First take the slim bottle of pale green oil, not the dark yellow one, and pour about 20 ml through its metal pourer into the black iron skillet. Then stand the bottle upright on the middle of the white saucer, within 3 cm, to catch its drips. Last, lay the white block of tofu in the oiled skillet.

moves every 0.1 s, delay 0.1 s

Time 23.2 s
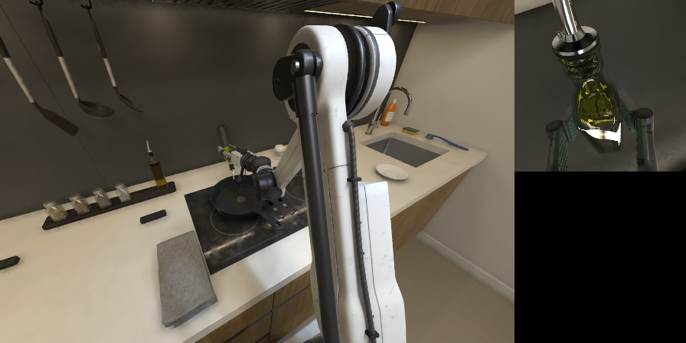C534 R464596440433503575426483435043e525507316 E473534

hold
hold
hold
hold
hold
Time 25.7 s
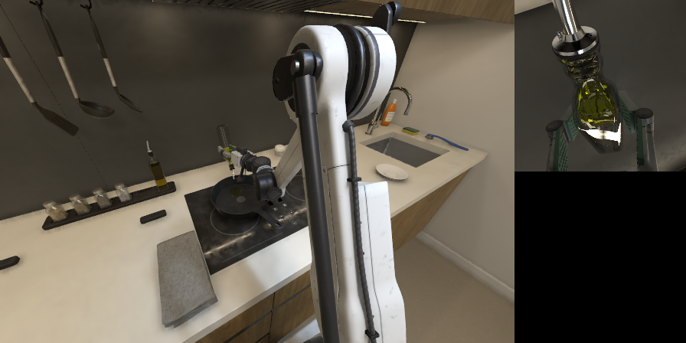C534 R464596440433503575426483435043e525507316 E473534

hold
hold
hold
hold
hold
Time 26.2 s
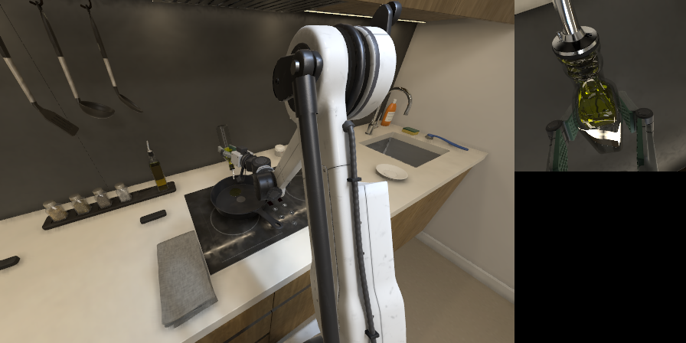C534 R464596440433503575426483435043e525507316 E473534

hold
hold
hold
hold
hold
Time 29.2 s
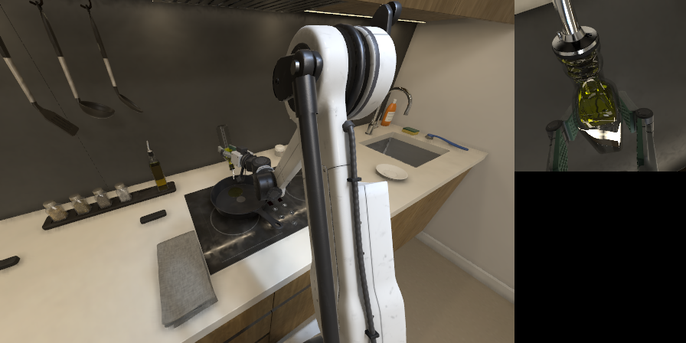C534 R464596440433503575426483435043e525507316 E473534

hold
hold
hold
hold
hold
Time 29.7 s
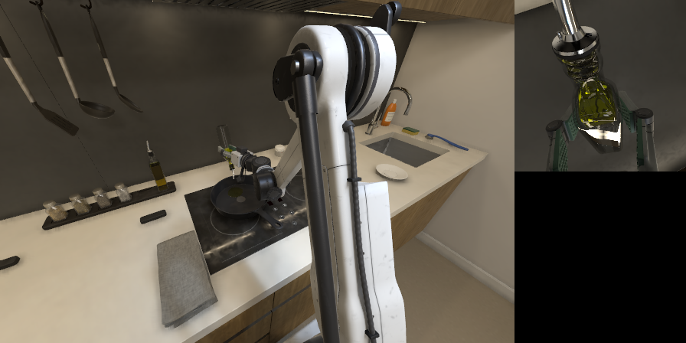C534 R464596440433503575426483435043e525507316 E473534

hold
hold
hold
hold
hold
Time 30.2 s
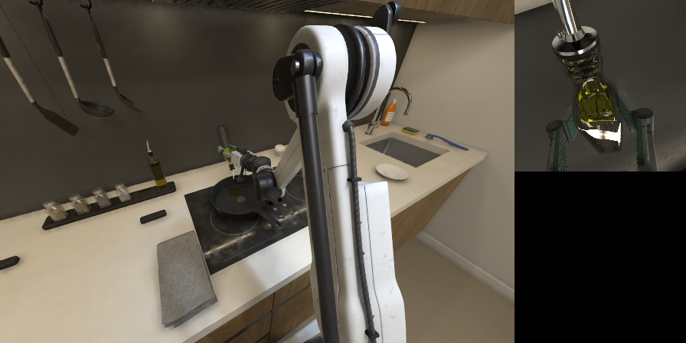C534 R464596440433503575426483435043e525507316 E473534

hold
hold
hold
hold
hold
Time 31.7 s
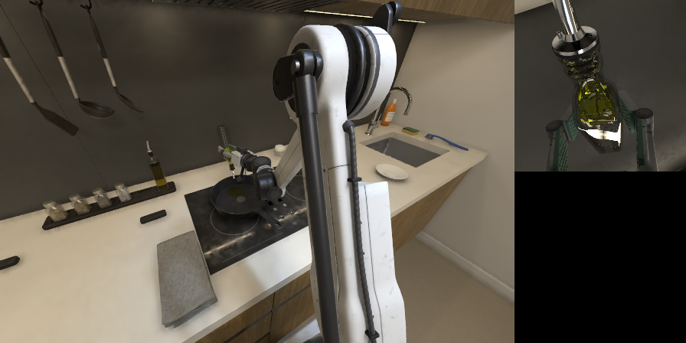C534 R464596440433503575426483435043e525507316 E473534

hold
hold
hold
hold
hold
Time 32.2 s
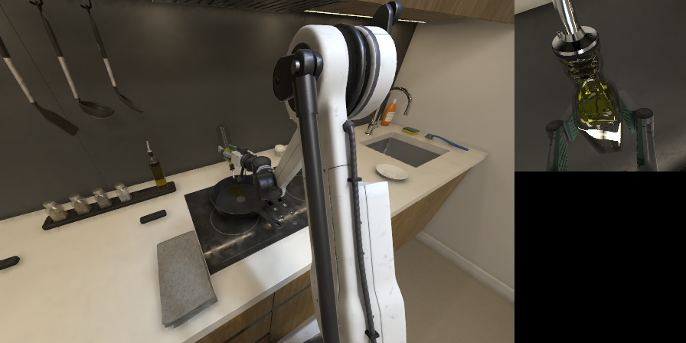C534 R464596440433503575426483435043e525507316 E473534

hold
hold
R500500500
R503501502497500502500
R506502505494501505500
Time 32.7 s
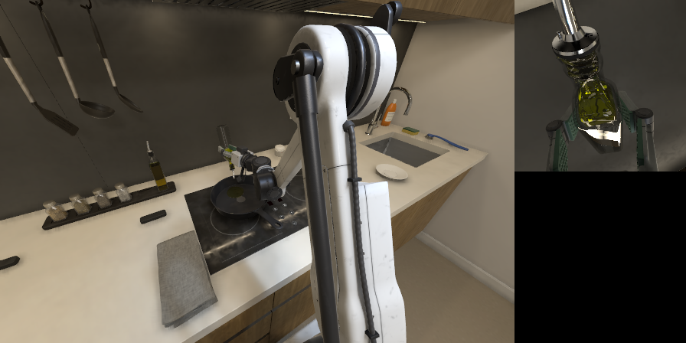C534 R464596440433503575426483435043e525507316 E473534

R511504509489502509500
R515505512485502513500
R518506515481503515500
R519507516480503516500
R519507516479503516500
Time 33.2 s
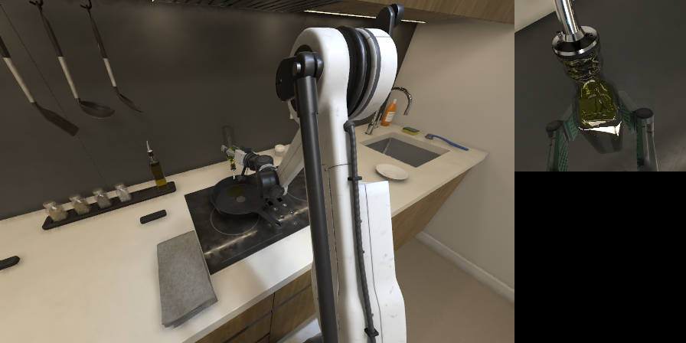C534 R468598443434506575428465440043e527507318 E473534

R519507516479503517500
R520507516479503517500
R520507516479503517500
R519507515479503517500
R519506514479503517500
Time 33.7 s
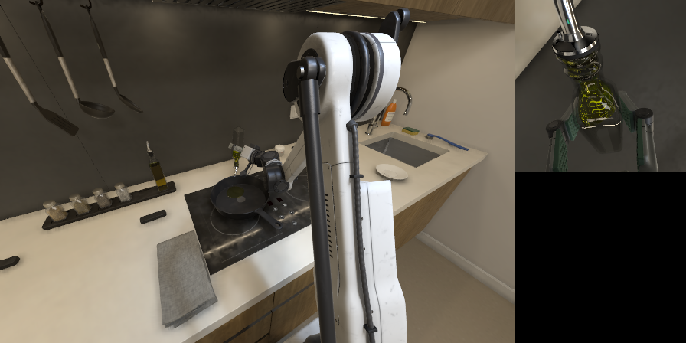C534 R476601450435514575438433459043e530509320 E473534

R516505510479504516500
R515503507480505516500
R513502503480505516500
R511500501480506517500
R510500499480506517500
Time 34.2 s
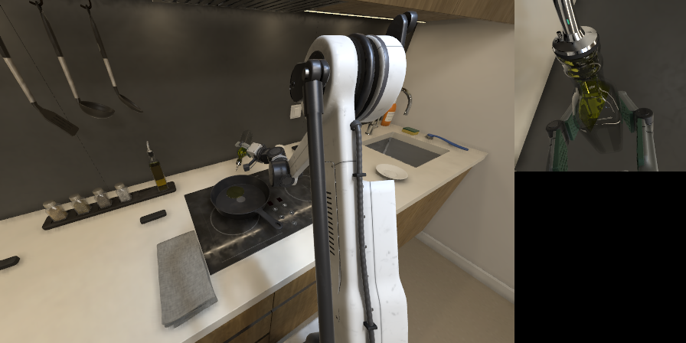C534 R481603454435519574452414481043e532509321 E473534

R510500499479506517500
R510500498479506516500
R511500499479506516500
R513498498480507516500
R517497499481508516500
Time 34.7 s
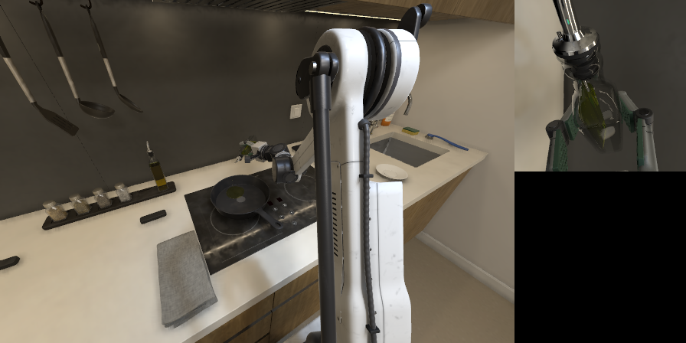C534 R485603453436526573472404509043e534507318 E473534

R525494499482510516500
R533491500483512516500
R540489501483514516500
R545487501484515516500
R547487501484516515500
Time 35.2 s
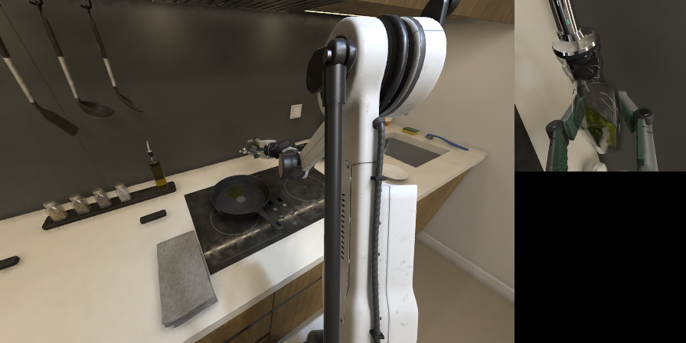C534 R495601453440530574496407535043e537505314 E473534

R549486501485516515500
R550486501485516515500
R551486501485516516500
R553487502486517516500
R555489502487517516500
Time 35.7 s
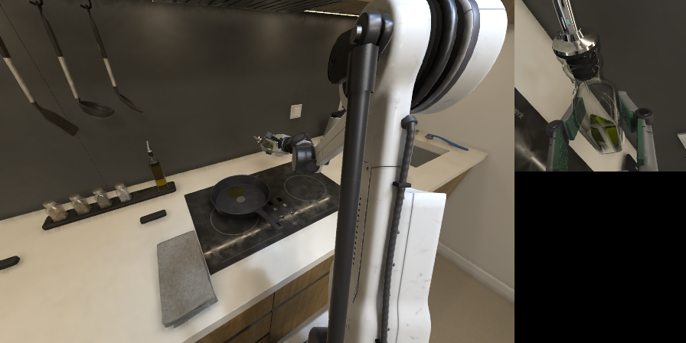C534 R513596454449535578524418552043e541501307 E473534

R557491502488518516500
R560492502489518516500
R562494501490518517500
R565495502491519517500
R567497502491519517500
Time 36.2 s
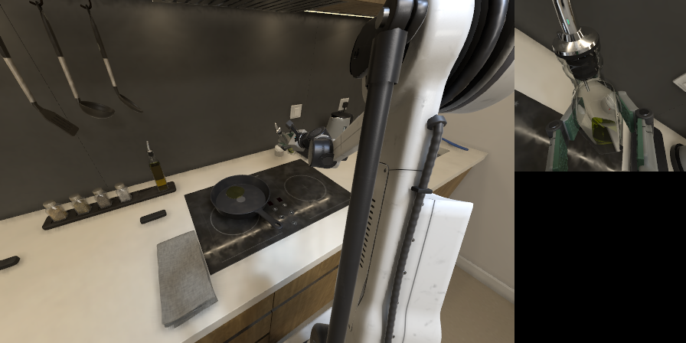C534 R535593455459539583552436556043e546499303 E473534

R568498502492520517500
R569499502492520517500
R570500502493520517500
R570500502493520517500
R570500501493520516500
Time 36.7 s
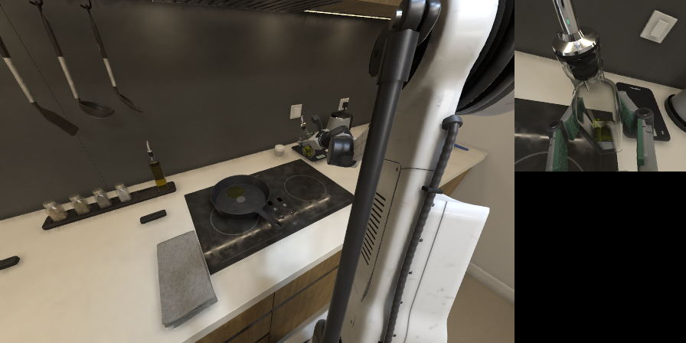C534 R563592456473541587580459544043e552500302 E473534

R570499501493521516500
R570499501493521516500
R572500501493521516500
R575501502493521516500
R577502502494520515500
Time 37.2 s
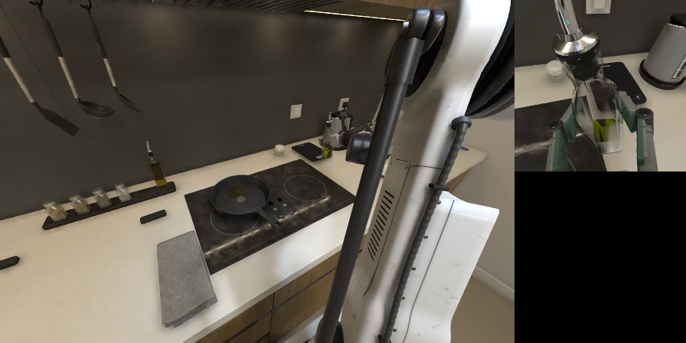C534 R587592456486544589595480525043e557501303 E473534

R579503502495520513500
R580503501497519510500
R581505501498518507500
R581506501498517504500
R581507501499516503500
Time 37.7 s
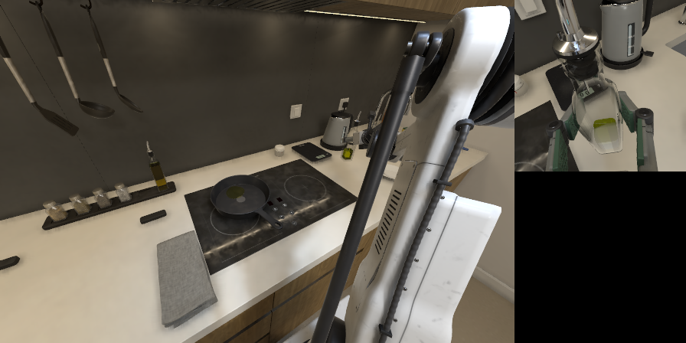C534 R617594457500548588600498501043e565504307 E473534

R580507501499515501500
R580507501500515500500
R580507502500514500500
R580508501500514500500
R578510501500514500500
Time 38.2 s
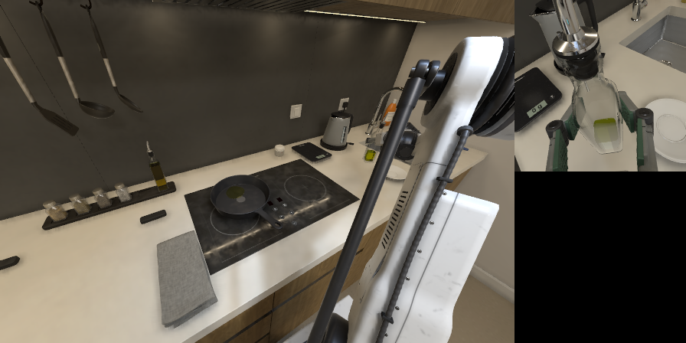C534 R648597458516549585598500481043e575510312 E473534

R575513501500513500500
R567519501500511499500
R557526501500508499500
R544528501500505499500
R531527500
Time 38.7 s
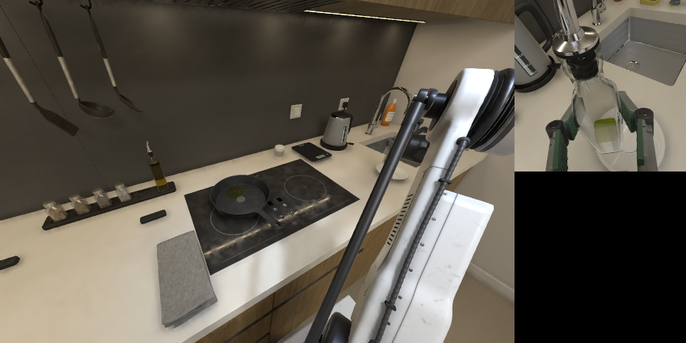C534 R676602459529550582594500467043e586519319 E473534

R518519500500502500500
R509511500
hold
hold
hold
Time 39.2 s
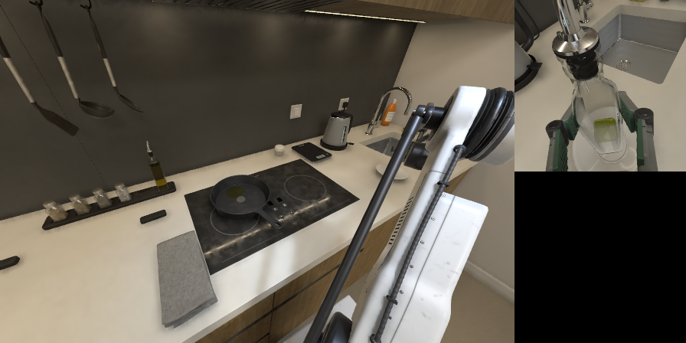C534 R684610459532549581593500464043e592525322 E473534

hold
hold
R500501499499500500500
R500503499
R500505500
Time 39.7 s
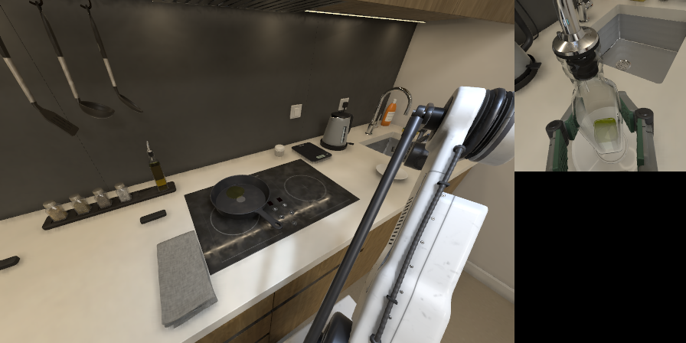C534 R684610459532549581593500464043e592525322 E473534

R500506500
R500506500
R500506500
R500505500
R500506500
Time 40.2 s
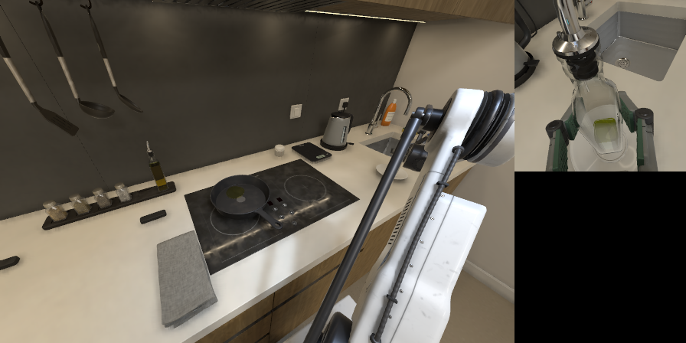C534 R684612459532550581593500464043e592526323 E473534

R500506500
R500506500
R500505500
R500505499
R500504499
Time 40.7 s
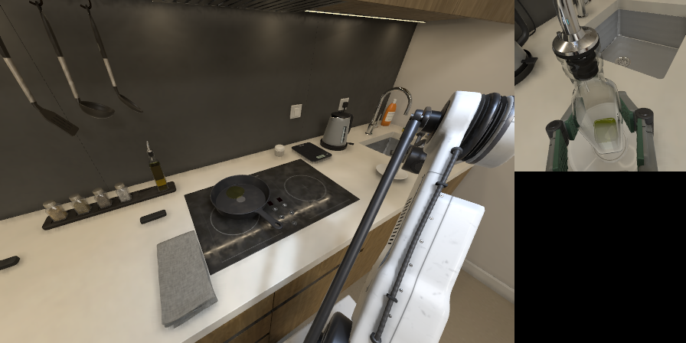C534 R684615459532550581593500464043e593527324 E473534

R500504499
R500504500
R500504500
R500499500
hold
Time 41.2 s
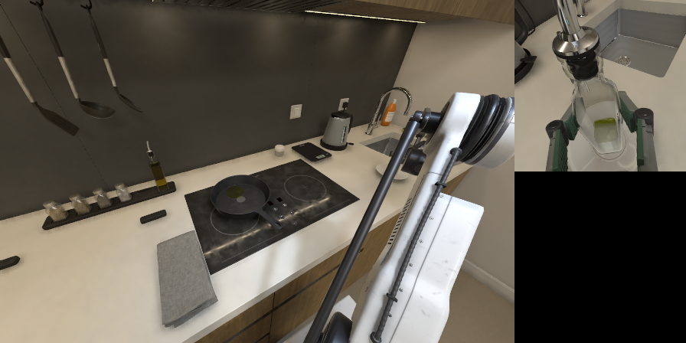C534 R684616459532550581593500464043e593528324 E473534

hold
hold
hold
hold
R500500500500500500536
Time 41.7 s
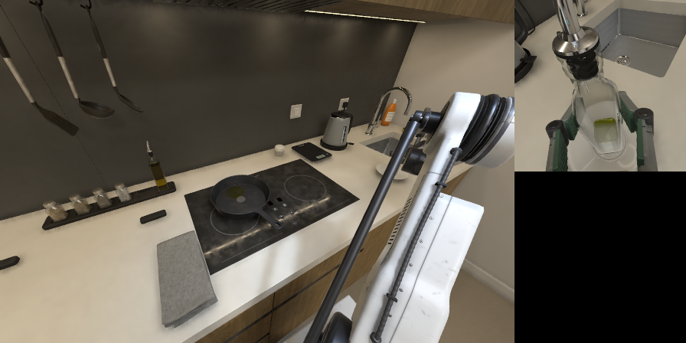C534 R684616459532550581593500464043e593528324 E473534

hold
hold
hold
hold
hold
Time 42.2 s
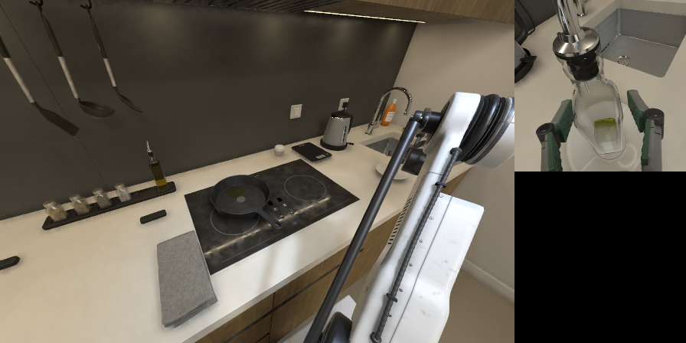C534 R684616459532550581593500464079e593528324 E473534

R499500499
R496497491
R492493480
R484488464499499500500
R476483451498499501500
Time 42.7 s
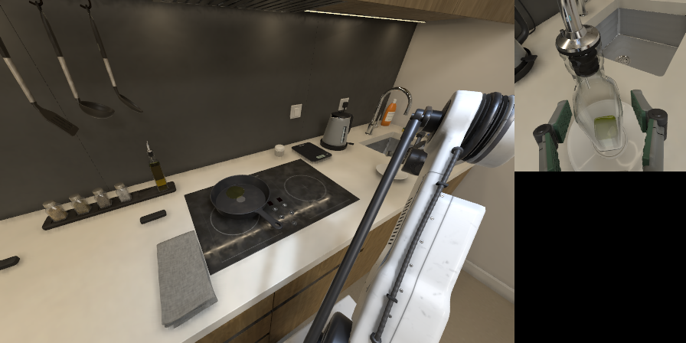C534 R683615457532550581593500464080e592526323 E473534

R465479447496498502500
R454476450494497502500
R443475459491496503500
R435474468488495504500
R429475474487494505500
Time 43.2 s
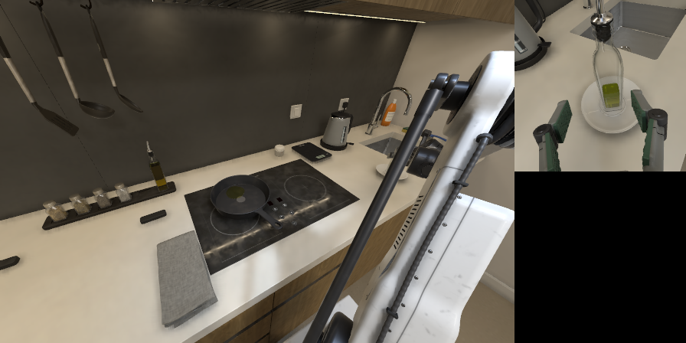C534 R670608439529555579594500466080e582511309 E473534

R427477478486493505504
R426480478487493504500
R425483479489492503506
R424486479490491502500
R424488479492491502503
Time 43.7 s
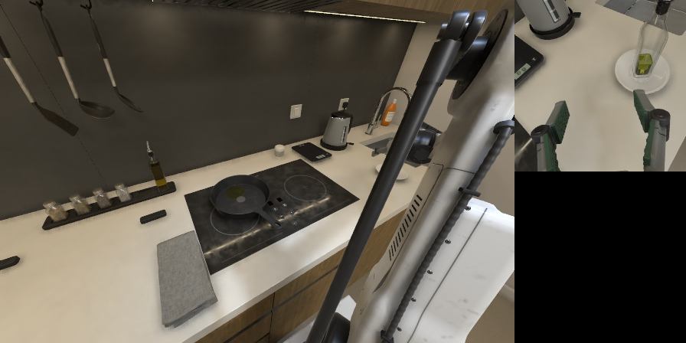C534 R640599429519569570597499475087e563498294 E473534

R423491479493490502500
R423493479494490502504
R423494479494490502500
R423495479495490502504
R425496480495490501500
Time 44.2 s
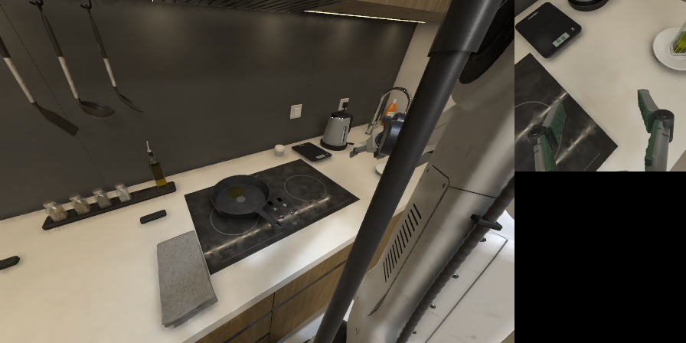C534 R614595422510575566599499486094e553494283 E473534

R428497480496490501500
R439498484496491501500
R451498487497493501500
R469499491498495501500
R484499496499497501503
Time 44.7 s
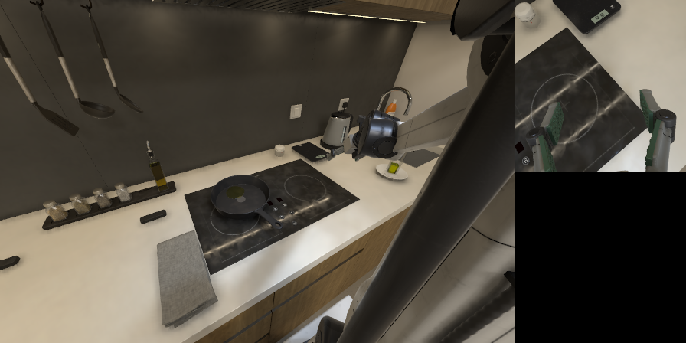C534 R588594415502579562600500498098e544492272 E473534

R494500498
hold
hold
hold
hold
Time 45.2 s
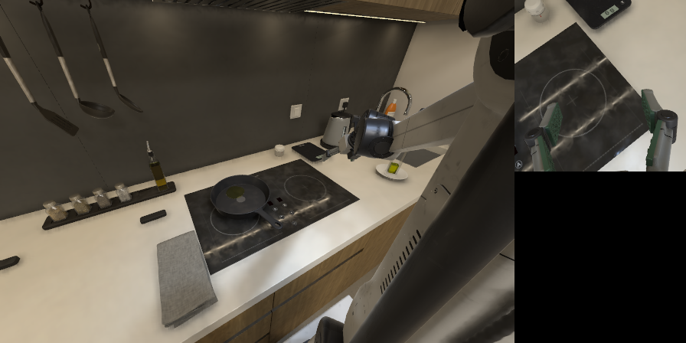C534 R584594413500579561600500500101e543491270 E473534

hold
hold
B500503500
B500508500
B499513500
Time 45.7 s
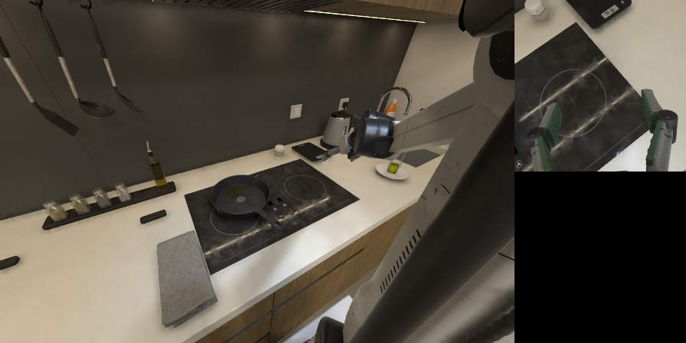C534 R584594413499579561600501500101e543491269 E473534

B499517500
B500521500
B500526500
B499530499
B499534499
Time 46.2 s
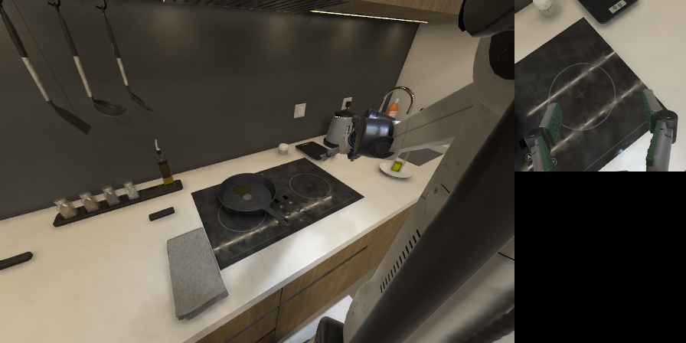C534 R584594413499579561600501500101e542491269 E473534

B499538500
B499542500
B499545500
B499549499
B498553499
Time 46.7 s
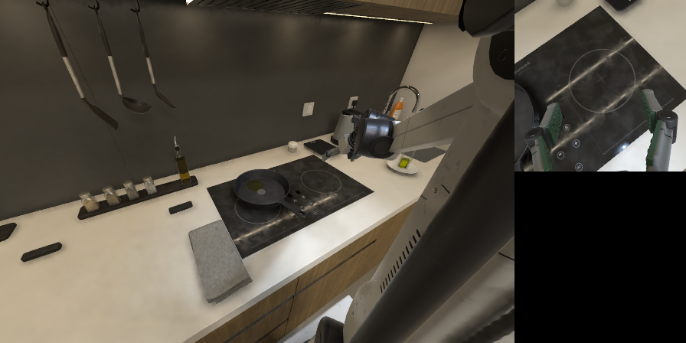C534 R584594413499579561600501500101e543491270 E473534

B498556499
B499559500
B499562500
B498565499
B498568499
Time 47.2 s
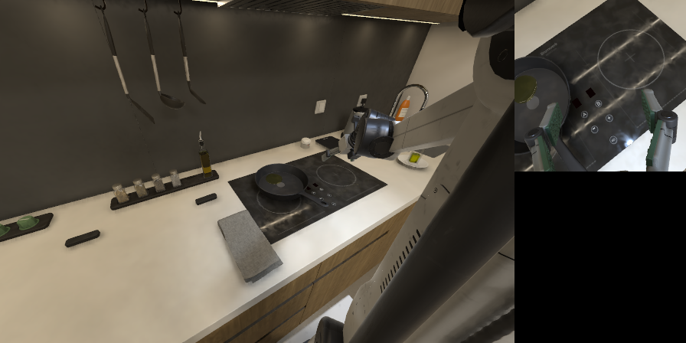C534 R584594413499579561600501500101e540491268 E473534

B498570499
R499500500 B498572499
B498574499
B498576499
B497577500
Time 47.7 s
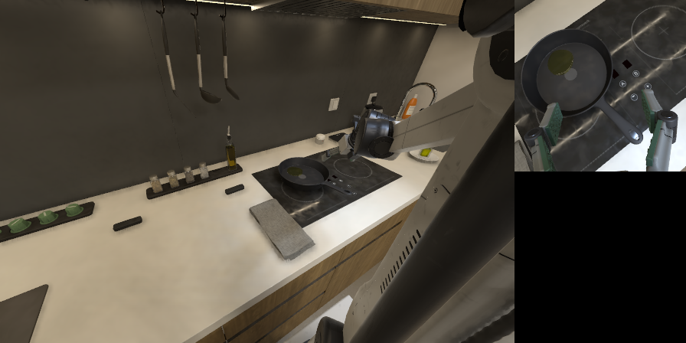C534 R584594413499579561600501500101e543491270 E473534

B497578500
B498579499
B498580499
B497581499
B497581499
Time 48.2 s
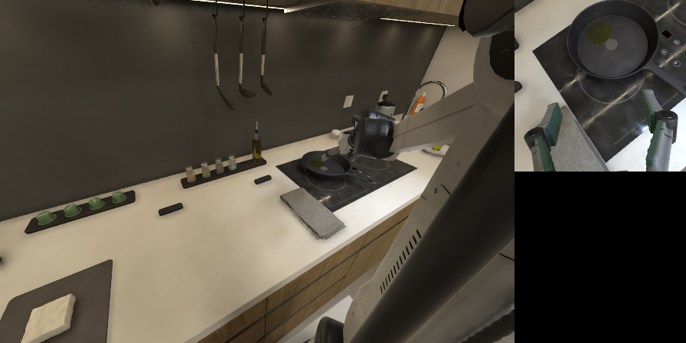C534 R584594413499579561600501500101e540491268 E473534

B498581499
B497580499
B497580499
B497579499
B497578500
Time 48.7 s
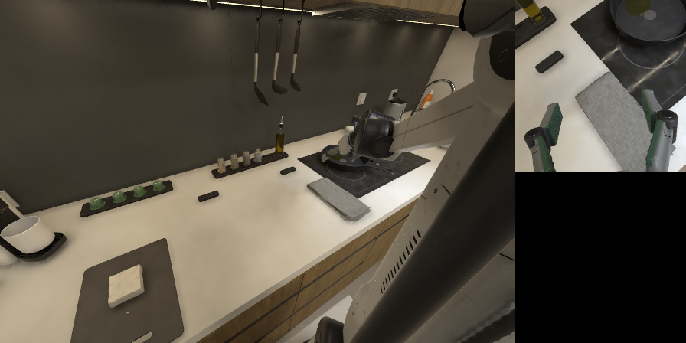C534 R584594413499579561600501500101e543491270 E473534

B497577500
B498575499
B498573499
B497571499
B497569499
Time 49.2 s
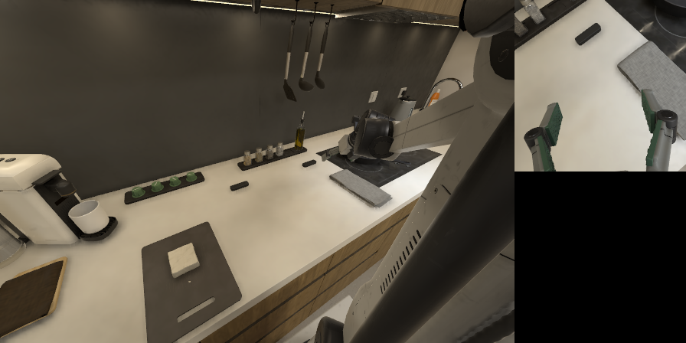C534 R584594413500579561600500500101e543491270 E473534

B497567499
B497564500
B498561500
B498558499
B498555499
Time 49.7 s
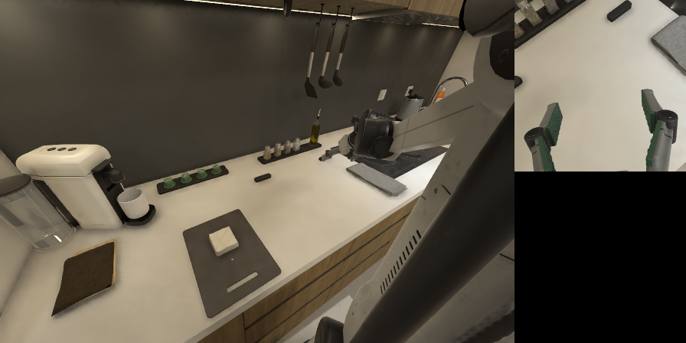C534 R584594413499579561600501500101e543491270 E473534

B498552499
B498548500
B498544500
B498540500
B498537499
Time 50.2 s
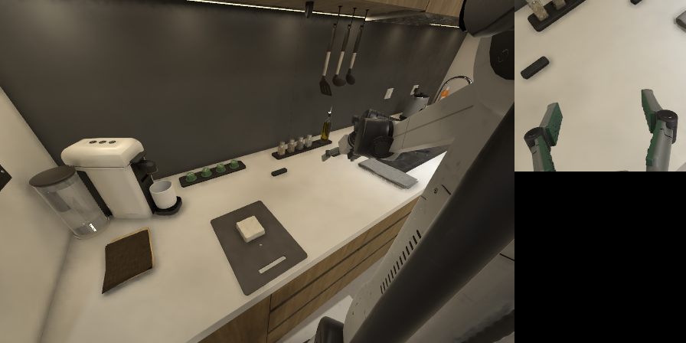C534 R584594413500579561600500500101e542491269 E473534

B499533499
B499528500
B499524500
B499520500
B499515500
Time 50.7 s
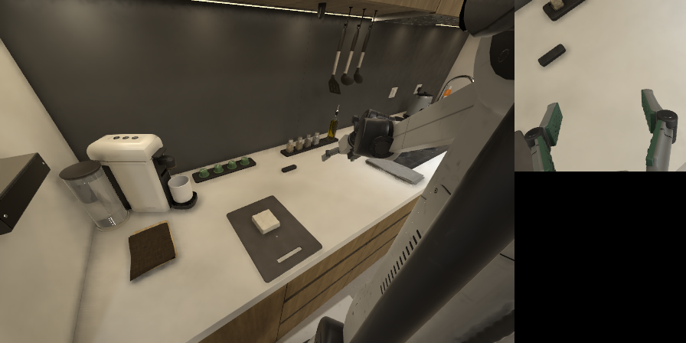C534 R584594413499579561600501500101e542491269 E473534

B499510500
B500506500
hold
hold
hold
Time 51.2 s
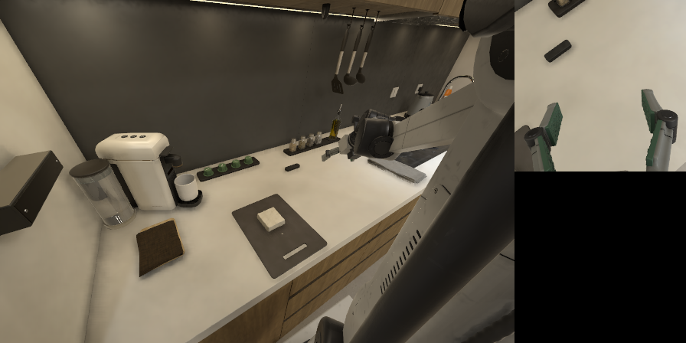C534 R584594413500579561600500500101e544491270 E473534

R490504495498498499500
R479509488495496499500
R463516478492493498500
R451522471489491497500
R442526466487489496500
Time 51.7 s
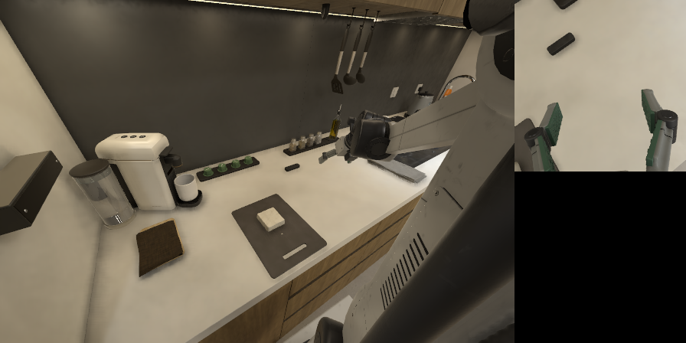C534 R577597410498582557600499504101e542491267 E473534

R438528463486488496500
R436528462485487496500
R435529461485486496500
R435529460484486496500
R435529460483485496500
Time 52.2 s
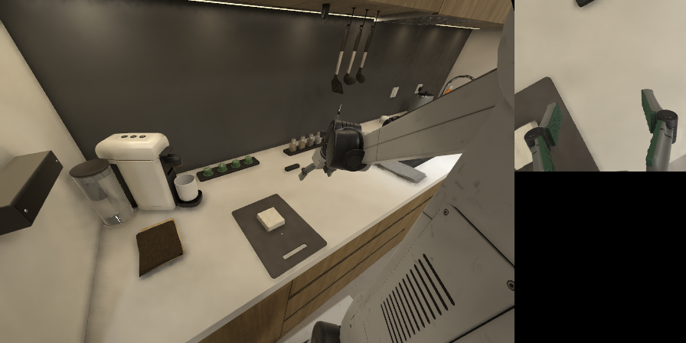C534 R556606397496590543598496519101e540491263 E473534

R435529461482485496500
R435528461482484496500
R436528462481484496500
R439526463482485496500
R448523468484487497500
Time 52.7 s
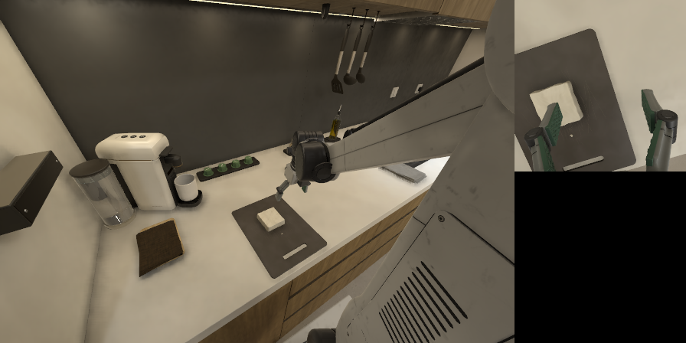C534 R531617382495598521592496539101e540491264 E473534

R460518476487489497500
R475511484
hold
hold
hold
